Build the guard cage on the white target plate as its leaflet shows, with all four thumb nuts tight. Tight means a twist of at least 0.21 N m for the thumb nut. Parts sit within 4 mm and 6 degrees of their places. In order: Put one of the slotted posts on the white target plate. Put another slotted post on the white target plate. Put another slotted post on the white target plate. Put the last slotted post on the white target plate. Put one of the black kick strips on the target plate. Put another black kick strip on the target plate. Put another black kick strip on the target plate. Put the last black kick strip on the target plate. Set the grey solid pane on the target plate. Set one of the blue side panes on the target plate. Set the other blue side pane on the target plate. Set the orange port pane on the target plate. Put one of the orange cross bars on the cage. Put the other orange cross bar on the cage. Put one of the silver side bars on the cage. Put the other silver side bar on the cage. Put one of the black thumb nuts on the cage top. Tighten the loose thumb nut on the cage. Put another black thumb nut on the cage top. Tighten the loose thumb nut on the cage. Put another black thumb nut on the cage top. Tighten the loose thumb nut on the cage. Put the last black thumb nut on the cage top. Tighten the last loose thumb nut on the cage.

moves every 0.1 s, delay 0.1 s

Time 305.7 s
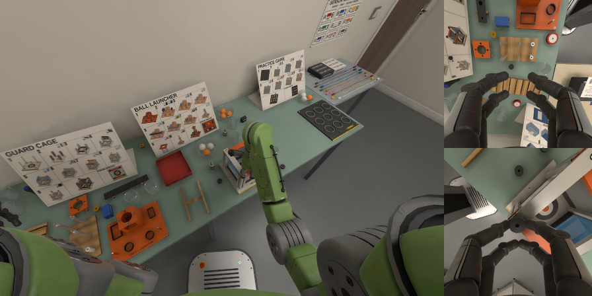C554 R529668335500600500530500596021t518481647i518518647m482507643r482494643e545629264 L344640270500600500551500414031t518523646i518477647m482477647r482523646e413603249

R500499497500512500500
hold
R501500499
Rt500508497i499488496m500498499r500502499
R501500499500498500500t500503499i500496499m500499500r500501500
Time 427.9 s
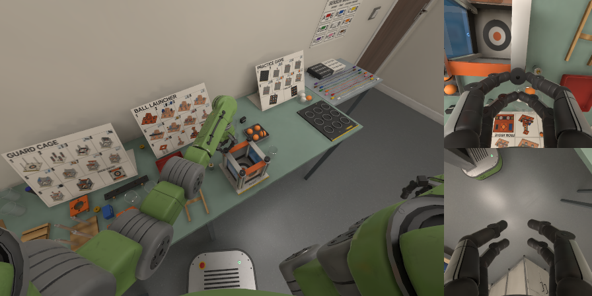C554 R651636289500600500531500595032t518476646i518524647m482524647r482476647e583599260 L503670370500600499415500447021t519518647i518481646m482495642r482507643e474607299

L508499500501555500500
L508499498500555500500r500497499
L507499496500555500500t500489496i500514495m500502499
L506499494500555499500r500498499
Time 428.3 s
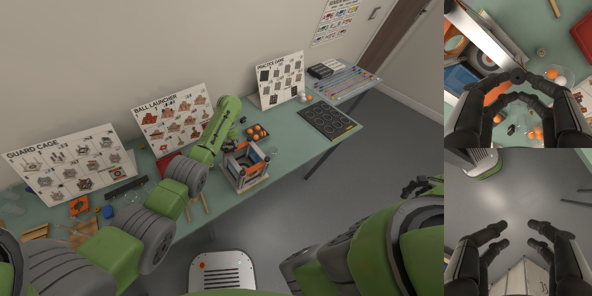C554 R651636289500600500531500595032t518476646i518524647m482524647r482476647e584599260 L507670371499600500404499526021t519518647i518481646m482494643r482507643e477608300

L505499492500555499500t499490496i500513495m500501499r500498499
L504499491500555500500
L502499490500555500500r500499499
L500499490500555499500i501514495r500498499
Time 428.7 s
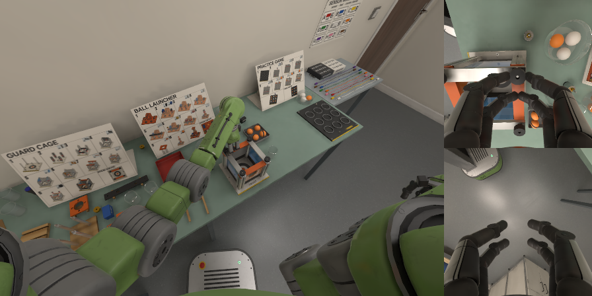C554 R651636289500600500531500595032t518476646i518524647m482524647r482476647e584599259 L510670368500600500454500589021t519518647i518480646m482494643r482507643e477611297

L498499490500556499500
L497500490500555500500t500489496i500515495m500503499r500496499
L495499491500555500500i500516494m500504499r500496498
L493499492500552500500
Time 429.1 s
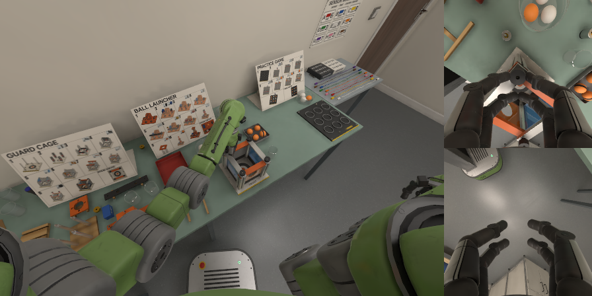C554 R651636289500600500531500595032t518476646i518524647m482524647r482476647e584599259 L510670365500600500536500593021t518518647i518481646m482494643r482507643e476615294

L495499495500532500500
L497499497500511500500
Li500515495m500503499r500497499
hold
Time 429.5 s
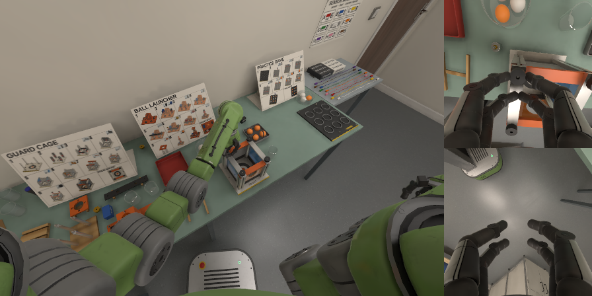C554 R651636289500600500531500595032t518476646i518524647m482524647r482476647e584599259 L508670362500600500582500557021t518518647i518481646m482494643r482507643e475618293

Lt500491497i500511496m500502499r500498499
L499499499500498500500t500497499i500504499m500501500r500499500
L499499499500495500500t500501500i500499500m500499500r500501500
L500499500500487500500t500501500i500499500
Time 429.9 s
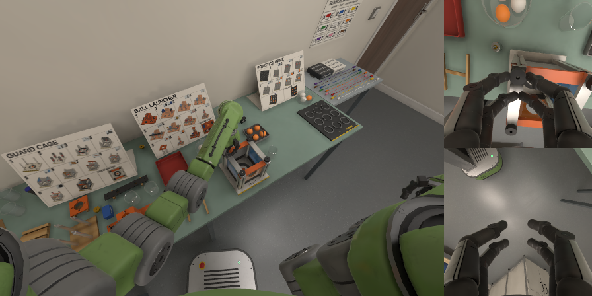C554 R651636289500600500531500595032t518476646i518524647m482524647r482476647e583599259 L508670362500600500581500559023t518519647i518480646m482494643r482508643e475618293

L502500501500476500500t500501500i500498500m500498500r500502500
L503500503500461500500t500502500i500498500m500497500r500502500
L503499506500449500500t500505499i500495500m500491501r500508501
L502498508500444500500m500488502r500511502
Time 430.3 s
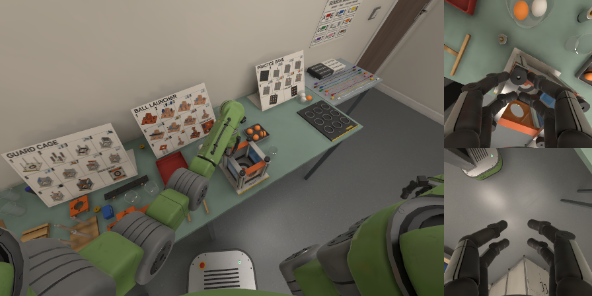C554 R651636289500600500531500595032t518476646i518524647m482524647r482476647e584599260 L509670364500600500555500583027t518521648i518478646m482492643r482510643e476616294

L500499508500443500500t500501499i500498500m500488502r500511502
L498499507501443500500t500499500i500501500m500492502
L496498507501443500500m500495502r500504501
L495499506500443500500m500497501r500503501
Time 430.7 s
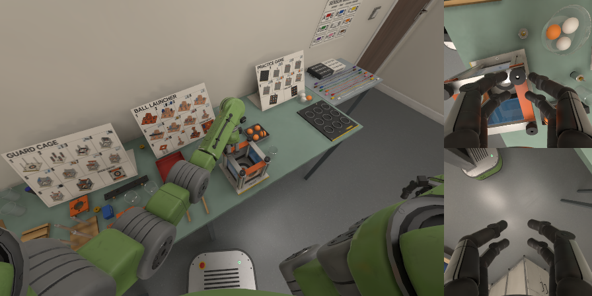C554 R651636289500600500531500595032t518476646i518524647m482524647r482476647e584599259 L510670368500600500463500593033t518524647i518475646m482479646r482521646e477610297

L493499505500443500500
L491499504500443500500
L490499502500443500500
L490499500500443500500
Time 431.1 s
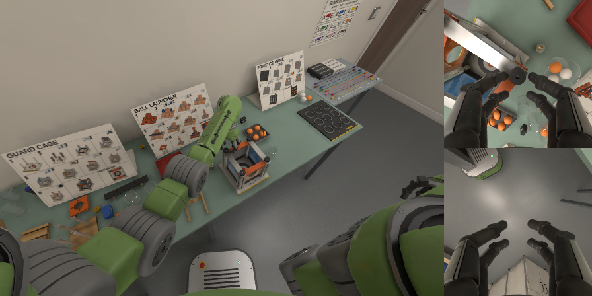C554 R651636289500600500531500595032t518476646i518524647m482524647r482476647e584599259 L507670370500600500410500543031t518524647i518476646m482477646r482523646e476606299

L490499498500443500500
L491499497500443500500
L491500494500443500500
L492499493500443500500
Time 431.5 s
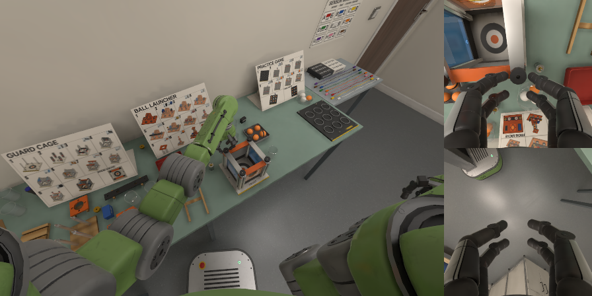C554 R651636289500600500531500595032t518476646i518524647m482524647r482476647e584599259 L503670370500600500414500449031t518524647i518476646m482477646r482523646e474604299

L493499492500443500500
L495499491500443500500
L497500489500443500500
L499499489500443500500
